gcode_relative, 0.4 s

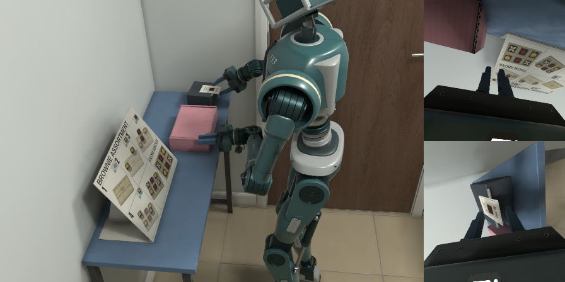R 446 -401 85, 82 1 -57, -57 -1 -82, 46. L 410 -11 99, 98 14 -13, -15 99 -3, 16. Base. Camera -104 1393 1273, 25 -74 -62, -96 -27 -6

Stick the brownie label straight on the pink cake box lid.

T1 G91 G1 X-0.6 Y-0.2 Z0.1 A-0.3 B0.3 C0.5 S30.4
